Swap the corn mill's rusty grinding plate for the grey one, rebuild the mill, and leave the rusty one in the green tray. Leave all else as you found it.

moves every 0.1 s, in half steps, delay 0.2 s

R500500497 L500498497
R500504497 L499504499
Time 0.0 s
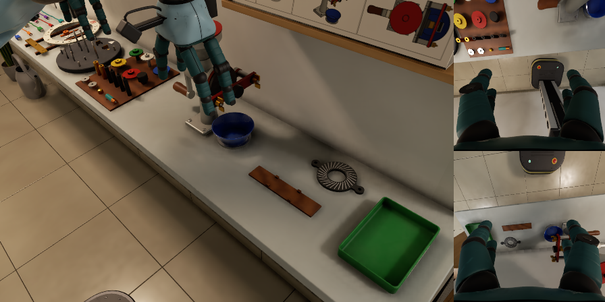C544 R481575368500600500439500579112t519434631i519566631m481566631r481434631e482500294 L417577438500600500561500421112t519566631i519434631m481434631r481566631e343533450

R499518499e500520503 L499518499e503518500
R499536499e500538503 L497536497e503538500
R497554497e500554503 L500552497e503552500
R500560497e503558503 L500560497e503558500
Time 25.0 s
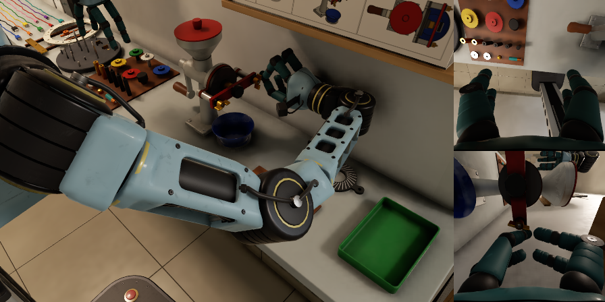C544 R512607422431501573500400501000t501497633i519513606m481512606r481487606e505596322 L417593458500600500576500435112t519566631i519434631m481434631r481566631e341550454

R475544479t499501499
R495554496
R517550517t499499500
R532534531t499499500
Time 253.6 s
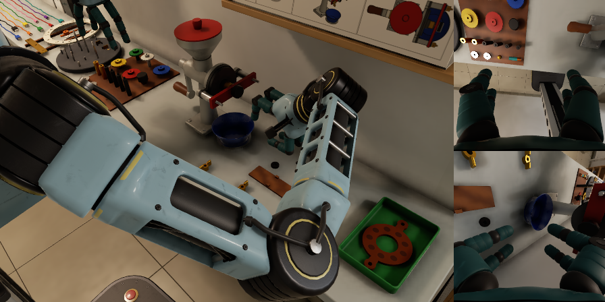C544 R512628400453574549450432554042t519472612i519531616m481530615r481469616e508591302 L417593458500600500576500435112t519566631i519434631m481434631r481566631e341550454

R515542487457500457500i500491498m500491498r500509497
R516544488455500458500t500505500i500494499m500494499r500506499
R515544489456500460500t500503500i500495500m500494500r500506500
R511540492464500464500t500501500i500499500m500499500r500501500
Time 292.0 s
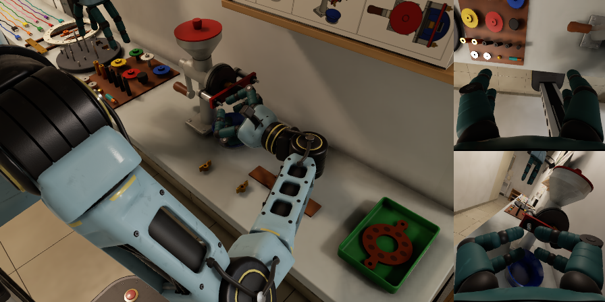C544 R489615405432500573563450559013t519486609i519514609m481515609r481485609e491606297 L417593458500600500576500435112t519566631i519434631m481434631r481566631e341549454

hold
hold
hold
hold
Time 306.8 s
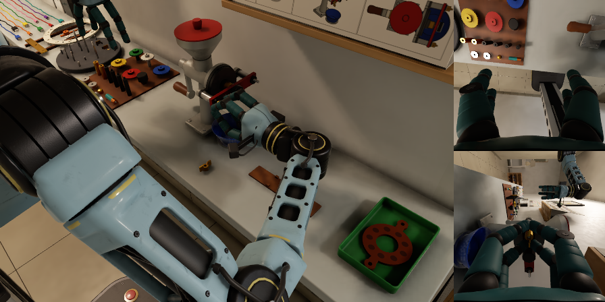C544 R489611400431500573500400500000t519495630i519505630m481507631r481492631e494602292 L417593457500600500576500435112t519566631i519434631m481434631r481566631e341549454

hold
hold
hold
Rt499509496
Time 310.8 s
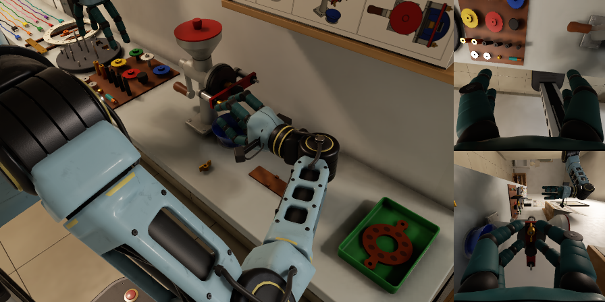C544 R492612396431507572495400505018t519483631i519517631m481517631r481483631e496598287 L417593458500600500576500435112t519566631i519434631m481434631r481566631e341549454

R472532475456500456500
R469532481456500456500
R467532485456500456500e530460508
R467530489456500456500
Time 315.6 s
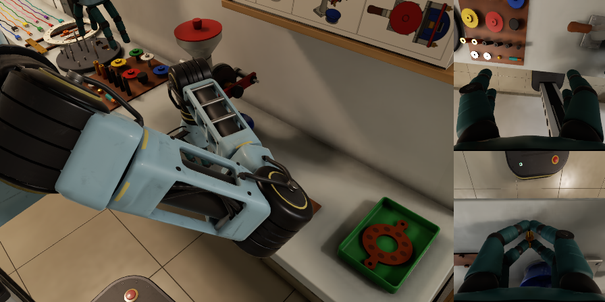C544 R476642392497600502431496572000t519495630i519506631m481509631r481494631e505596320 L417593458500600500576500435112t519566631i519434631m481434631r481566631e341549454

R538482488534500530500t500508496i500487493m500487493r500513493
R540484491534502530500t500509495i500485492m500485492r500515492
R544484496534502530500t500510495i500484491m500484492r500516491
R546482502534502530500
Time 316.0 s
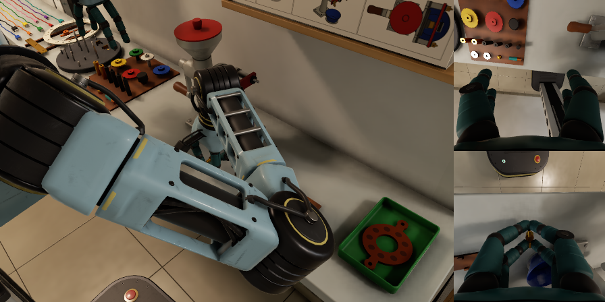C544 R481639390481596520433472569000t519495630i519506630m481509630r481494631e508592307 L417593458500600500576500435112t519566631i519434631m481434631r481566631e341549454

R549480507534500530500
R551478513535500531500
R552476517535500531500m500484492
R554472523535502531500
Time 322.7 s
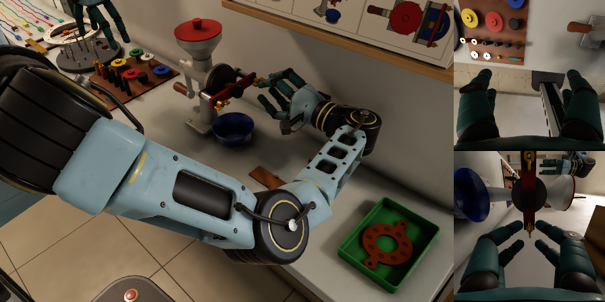C544 R514611414432500573500400500018t518483631i519517631m481517631r481483631e503598316 L417593458500600500576500435112t519566631i519434631m481434631r481566631e341549454

hold
Rt500503501i500500501m500499501r500501501
Rt500514501i500495502m500499504r500504502
Rt500533497i500496507m500498507r500500507
Rt500546487i500495507m500494507r500505507
Rt500541483i500496505m500494505r500505506
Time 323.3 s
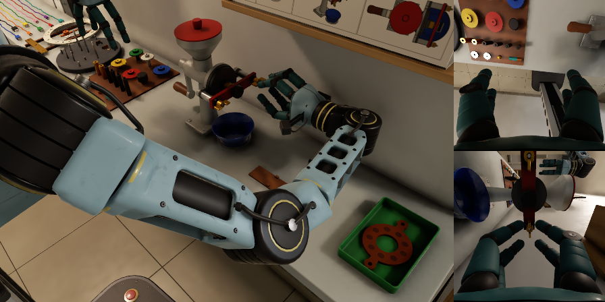C544 R514611414431500573500400500013t518487632i519516632m481517632r481484632e503598316 L417593458500600500576500435112t519566631i519434631m481434631r481566631e341549454

Rt500528485i500493502
Rt500521485i500489500
Rt500511491i500491500m500498500r500503499
Rt496505494i500482495m500495495r500504495
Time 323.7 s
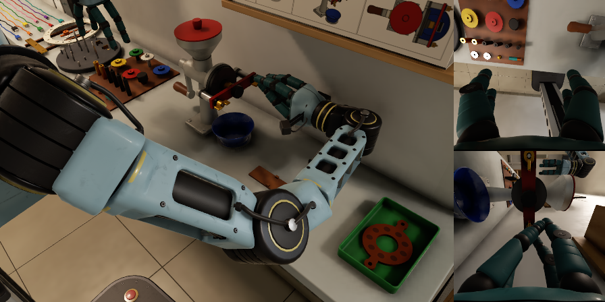C544 R514611414431500573500400500000t518518630i519528641m481513639r481487639e503598316 L417593458500600500576500435112t519566631i519434631m481434631r481566631e341549454

Rt489492501i500483483m500499485r500500484
Rt486483502i500482470m500501472r500497471
Rt487483502i500488468m500505470r500496473
Ri500495479r500496481
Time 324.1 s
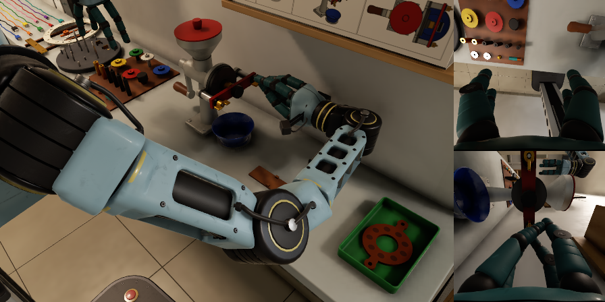C544 R514611414431500573500400500000t515517629i519526639m481507636r481492635e503598316 L417593458500600500576500435112t519566631i519434631m481434631r481566631e341549454

Ri500501488r500497492
Rt499499499r500496497
Rt499501500r500498497
R498504501i500499497r500499496
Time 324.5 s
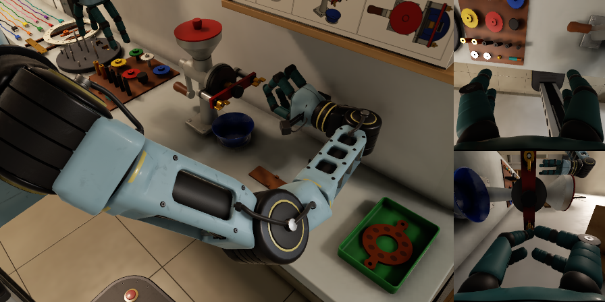C544 R514611414431500573500400500000t502500631i519514610m481511607r481489609e503598316 L417593458500600500576500435112t519566631i519434631m481434631r481566631e341549454

R495514506t499501500i500499498
R491520514t499500500
R486518518t499499501
R482512520i500499499
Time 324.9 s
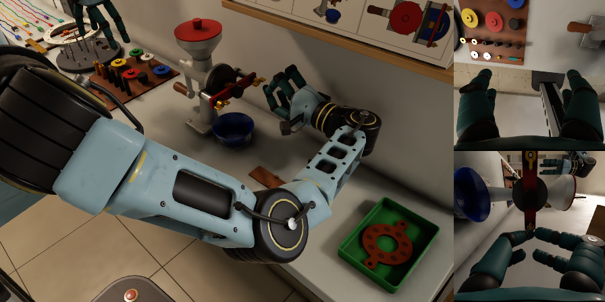C544 R514612415431500573500400500000t502501631i519514606m481512606r481487606e503599317 L417593458500600500576500435112t519566631i519434631m481434631r481566631e341549454

R481506518
R483500514
R489498508
hold
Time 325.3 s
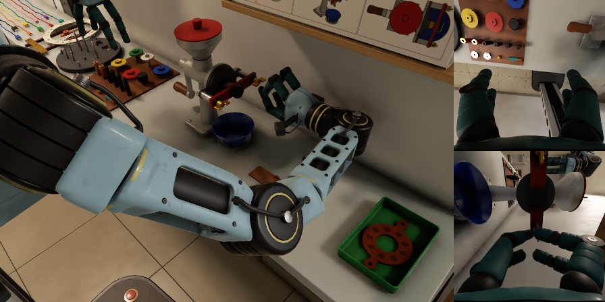C544 R511615418431500573500400500000t501500632i519513605m481512606r481487605e502599320 L417593458500600500576500435112t519566631i519434631m481434631r481566631e341549454

hold
hold
R488490487
R476478478
R478460479
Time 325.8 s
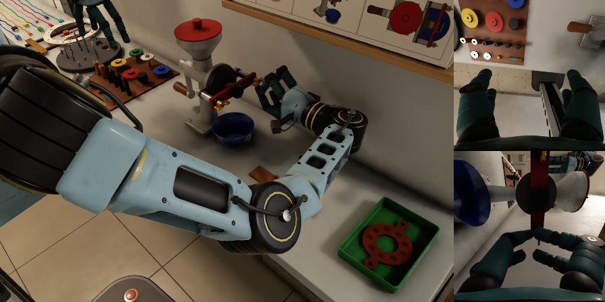C544 R510615420431500573500400500000t501500632i519513605m481512606r481487605e501600320 L417593458500600500576500435112t519566631i519434631m481434631r481566631e341549454

R491450491
R513452511t500503499
R530464528
R537492535t500505498
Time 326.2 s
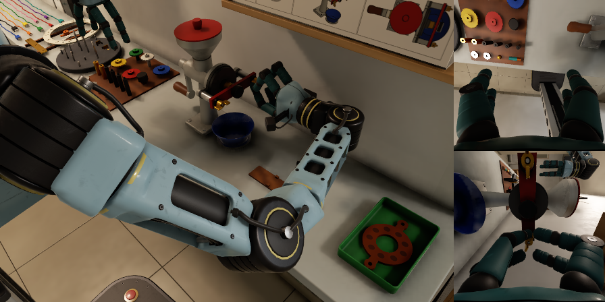C544 R507610417432500573500400500000t501497633i519513605m481512606r481487605e501600314 L417593458500600500576500435112t519566631i519434631m481434631r481566631e341549454

R536520533
R521544522500500500500
R504554505
R481548484t499497501
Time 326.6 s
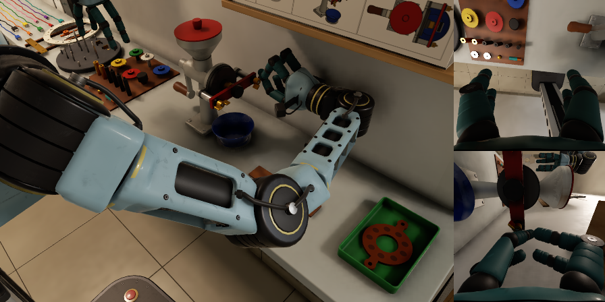C544 R513607422431500573500400500000t502503631i519513605m481512606r481487605e504597323 L417593458500600500576500435112t519566631i519434631m481434631r481566631e341549454

R466534470
R458506462t499495502
R459480463t499495502
R472456475t500496501
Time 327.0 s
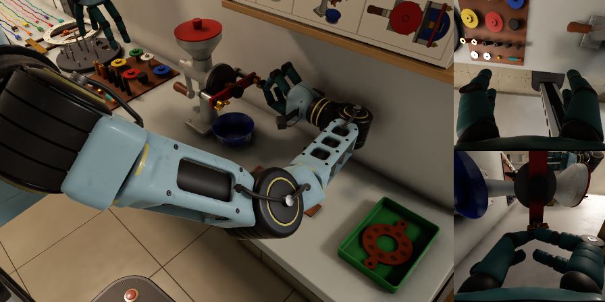C544 R512615421431500573500400500000t501504631i519513605m481512606r481487605e502598323 L417593458500600500576500435112t519566631i519434631m481434631r481566631e341549454

R489444491t500499500
R513448511
R530462528
R538490536
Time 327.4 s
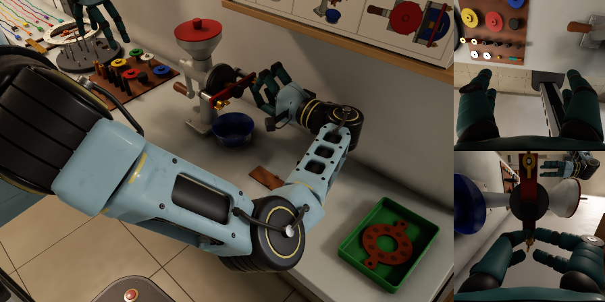C544 R507610417431500573500400500001t501496634i519513605m481512606r481487605e502600314 L417593458500600500576500435112t519566631i519434631m481434631r481566631e341549454

R537516535t499504498
R522542521t499503498
R505554506t499502499
R482550486
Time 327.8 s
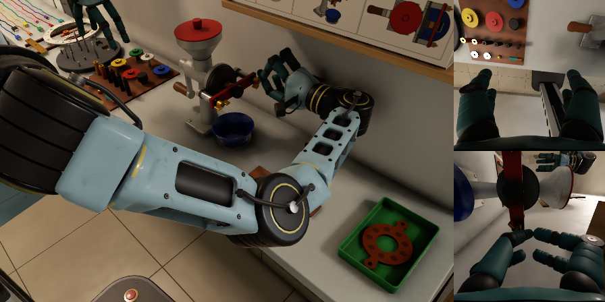C544 R512607422431500572500400500000t502500632i519513605m481512606r481487605e504596322 L417593458500600500576500435112t519566631i519434631m481434631r481566631e341549454

R466536470t499497501e480528465
R458508462
R459480463t499495502
R471456474t499497501
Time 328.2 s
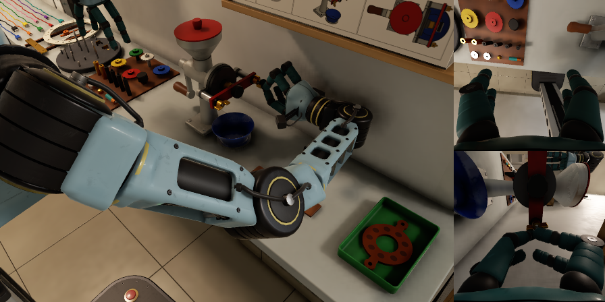C544 R512615422431500573500400500000t501505630i519513605m481512606r481487605e502598323 L417593458500600500576500435112t519566631i519434631m481434631r481566631e341549454

R489444491
R511448512
R530462528
R538492536t500504499
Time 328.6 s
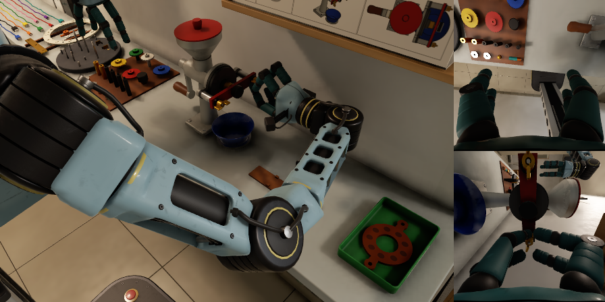C544 R507610417431500573500400500000t501497634i519513605m481512606r481487605e501600314 L417593458500600500576500435112t519566631i519434631m481434631r481566631e341549454

R537518535t499504498
R522542521
R504554505
R482550486
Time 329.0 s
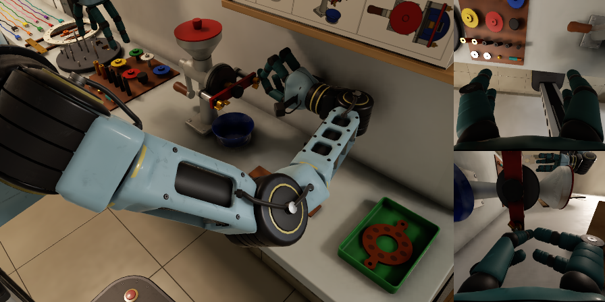C544 R512607423431500572500400500000t501502632i519513605m481512606r481487605e504596323 L417593458500600500576500435112t519566631i519434631m481434631r481566631e341549454

R467534472t499496502
R459508463t499495502
R459480463t499495502
R471456474t500497501
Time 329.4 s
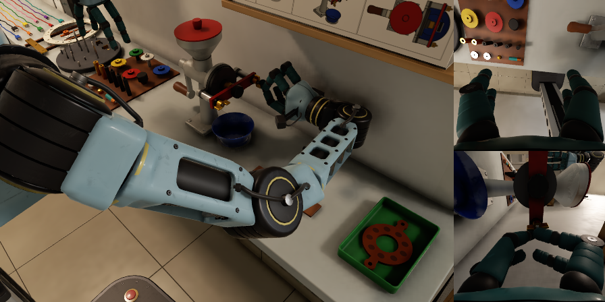C544 R512615422431500573500400500000t501503631i519513605m481512606r481487605e502598324 L417593458500600500576500435112t519566631i519434631m481434631r481566631e341549454

R487444489t500498500
R510448510
R529462526t500502499
R538490536t500505498
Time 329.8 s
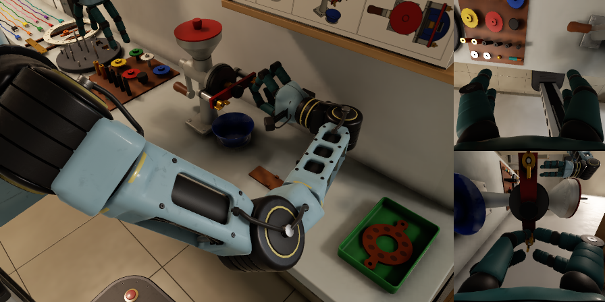C544 R507611417431500573500400500001t501496634i519513605m481512606r481487605e502600314 L417593458500600500576500435112t519566631i519434631m481434631r481566631e341549454

R538516536
R525540524t499505498
R507552507t499502499
R485548486
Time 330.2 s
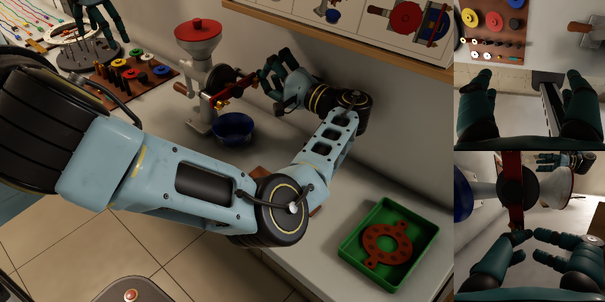C544 R512607423431500572500400500000t502500632i519513605m481512606r481487605e504596323 L417593458500600500576500435112t519566631i519434631m481434631r481566631e341549454

R469534473t499497501
R471518474
R481506484t499495502
Rt499496501
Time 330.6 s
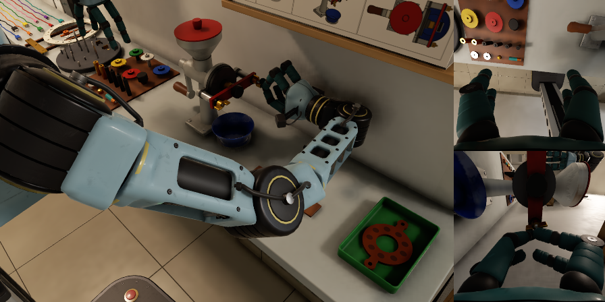C544 R512615422431500573500400500000t501505630i519513605m481512606r481487605e502598324 L417593458500600500576500435112t519566631i519434631m481434631r481566631e341549454

hold
hold
hold
R496496495t500501500
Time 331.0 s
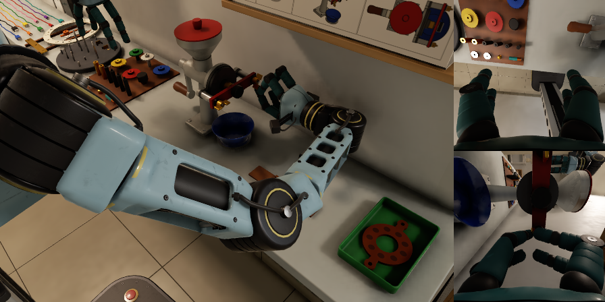C544 R510616420431500573500400500000t501499633i519513605m481512606r481487605e502599321 L417593458500600500576500435112t519566631i519434631m481434631r481566631e341549454

R493492493e494508495
R490492490
R487492489t500502499
R490490490
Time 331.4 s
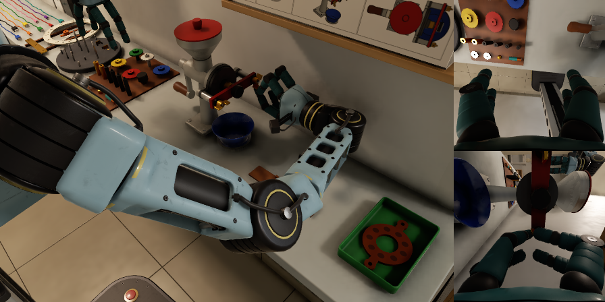C544 R509615420431500573500400500000t501498633i519513605m481512606r481487605e501599320 L417593458500600500576500435112t519566631i519434631m481434631r481566631e341549454

R490488490
R491488491t500503499
R491488491t500504498
R493486493
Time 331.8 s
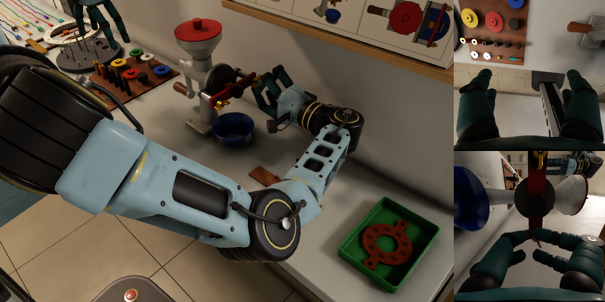C544 R508614419431500573500400500000t501498633i519513605m481512606r481487605e501601318 L417593458500600500576500435112t519566631i519434631m481434631r481566631e341549454

R494486495t501505498
R496484495
R496484495t500506498
R498482497
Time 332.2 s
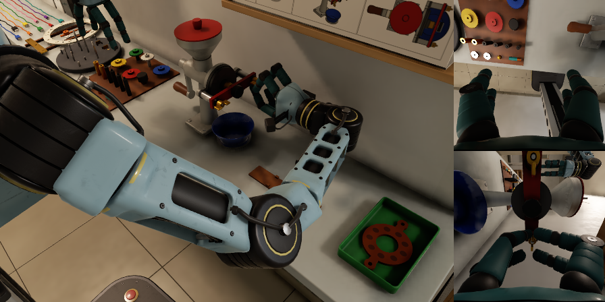C544 R507612418431500573500400500000t501498633i519513605m481512606r481487605e501601316 L417593458500600500576500435112t519566631i519434631m481434631r481566631e341549454

R499482498t500508497
R501482502
R502484503t501510496
R504486502
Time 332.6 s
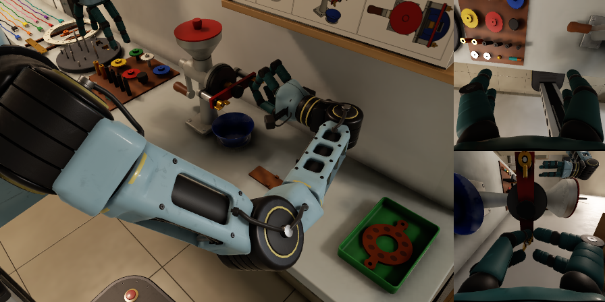C544 R507610418431500573500400500000t501497634i519513605m481512606r481487605e501600315 L417593458500600500576500435112t519566631i519434631m481434631r481566631e341549454

R505486504t500511496
R498498497t499511495
hold
Rt499511495
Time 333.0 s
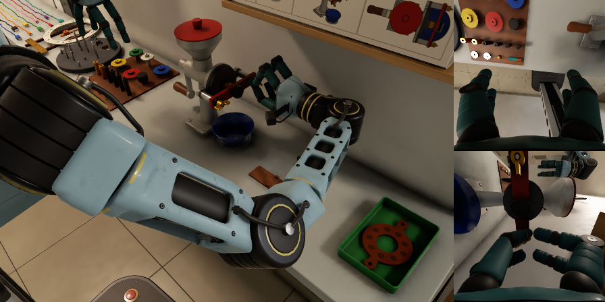C544 R507608418431500572500400500000t502498634i519513605m481512606r481487605e502600315 L417593458500600500576500435112t519566631i519434631m481434631r481566631e341549454

hold
Rt499505497
hold
R502496496t498504497
R509496486t498503498
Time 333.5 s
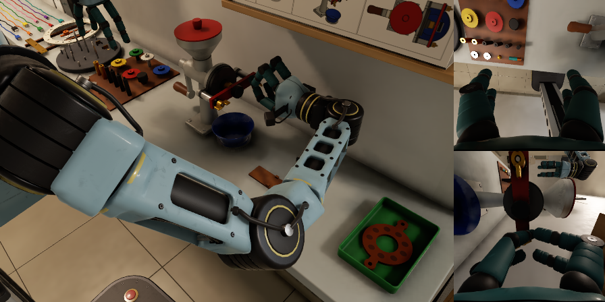C544 R507608418431500572500400500000t502504631i519513605m481512606r481487605e502600315 L417593458500600500576500435112t519566631i519434631m481434631r481566631e341549454

R513496473t498502498
R497498458t499496501
R473498445t500494502
R452494433t500495502
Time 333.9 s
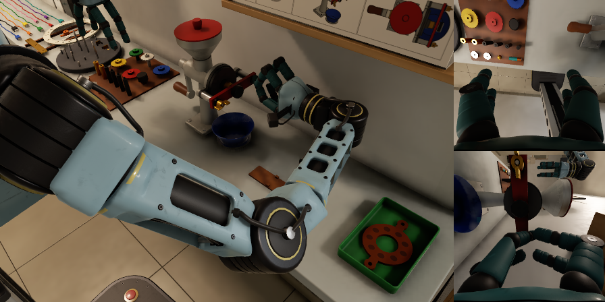C544 R508608416431500573500400500000t501507630i519513605m481512606r481487605e502600314 L417593458500600500576500435112t519566631i519434631m481434631r481566631e341549454

R440494427
R439492433
R446494445
R456496470
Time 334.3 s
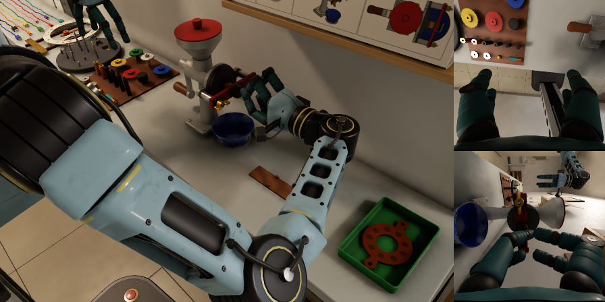C544 R502607406432500573500400500000t501501632i519513605m481512606r481487605e500600300 L417593458500600500576500435112t519566631i519434631m481434631r481566631e341549454

R466498490
R473498507
R478498514
R485498511
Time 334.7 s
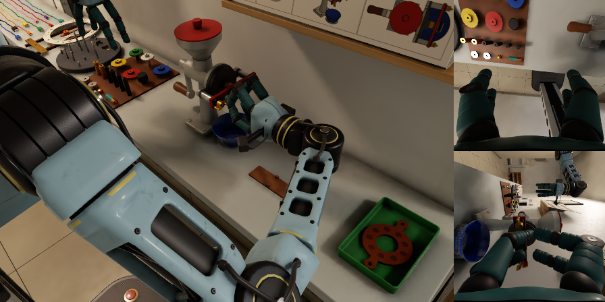C544 R493606399432500573500400500000t501501632i519513605m481512606r481487605e497599291 L417593458500600500576500435112t519566631i519434631m481434631r481566631e341550454

hold
hold
hold
R510510510
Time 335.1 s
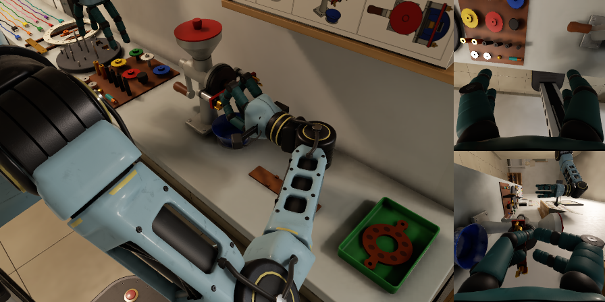C544 R491606401431500573500400500000t501501632i519513605m481512606r481487605e497600292 L417593458500600500576500435112t519566631i519434631m481434631r481566631e341549454

R520520520
R518538519
R505548506e488518521
R483548487e479516495
R467532472t500495502e477510472
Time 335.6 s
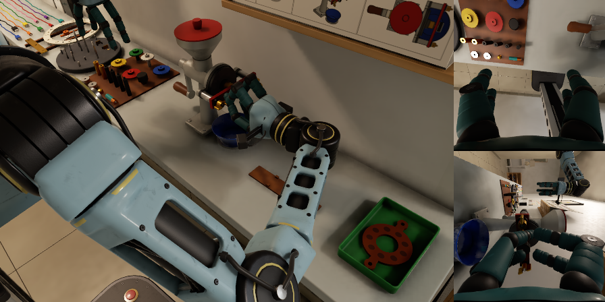C544 R493609404431499572500400499000t502504631i519513605m481512606r481487605e497601296 L417593458500600500576500435112t519566631i519434631m481434631r481566631e341549454

R458504462t500495502e483498456
R459478463t500495502e489488454
R472456475
R493446493
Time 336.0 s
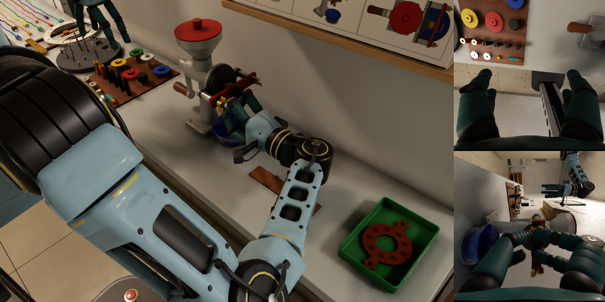C544 R491616401431500573500400500000t501501632i519513605m481512606r481487605e494603292 L417593458500600500576500435112t519566631i519434631m481434631r481566631e341550454

R515450514
R531464529
R537492535t500504499
R537518535
